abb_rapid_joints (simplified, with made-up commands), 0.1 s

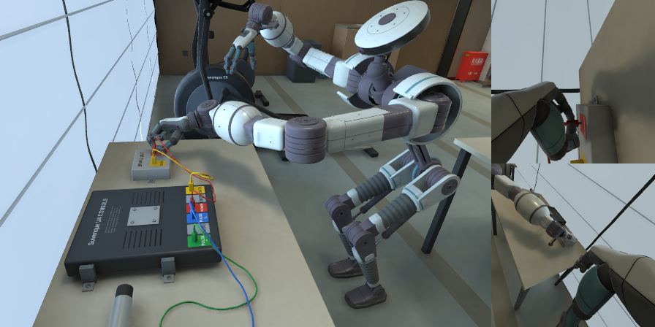R joints 126 82 -57 118 -80 81 -171, 603 -382 290, 0 0 -100, 87 50 0, 119, tips 21 -14 152, 30 130 154, 6 130 154. L joints 123 16 -96 80 18 -61 26, 1006 -63 67, 67 49 -56, -66 74 -15, 0, tips 23 -44 133, 27 -71 136, 9 -56 78. Torso joints 271. Base. Camera 947 1106 635, -22 -85 -48, -97 22 5
T_ROB_R: MoveAbsJ [125.9,82.2,-57.3,118.4,-80.0,81.2,-170.8], v10, fine, tool0;
T_ROB_R: g_MoveTo 119.0;
T_ROB_R: Set_thumb [21.3,-13.7,151.9];
T_ROB_R: Set_index [29.9,129.6,153.6];
T_ROB_R: Set_middle [5.8,130.3,154.5];
T_ROB_L: MoveAbsJ [123.3,15.6,-95.7,80.1,18.2,-61.1,25.6], v10, fine, tool0;
T_ROB_L: g_MoveTo 0.0;
T_ROB_L: Set_thumb [23.2,-44.3,132.9];
T_ROB_L: Set_index [27.2,-71.0,135.6];
T_ROB_L: Set_middle [8.6,-56.2,78.3];
Set_torso [271.0];
Set_base [0.0,0.0,0.0];

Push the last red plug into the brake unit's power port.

T_ROB_R: MoveAbsJ [125.9,82.1,-57.3,118.3,-80.0,81.3,-170.8], v10, fine, tool0;
T_ROB_R: Set_thumb [21.2,-13.5,151.9];
T_ROB_R: Set_index [30.0,129.5,153.6];
T_ROB_R: Set_middle [5.7,130.2,154.5];
T_ROB_L: MoveAbsJ [123.2,15.5,-95.8,80.0,18.2,-61.0,25.6], v20, fine, tool0;
T_ROB_L: g_MoveTo 0.4;
T_ROB_L: Set_thumb [28.2,-61.3,124.9];
T_ROB_L: Set_index [30.9,-53.0,123.7];
T_ROB_L: Set_middle [8.6,-56.2,78.2];
Set_base [-0.2,0.0,0.0];
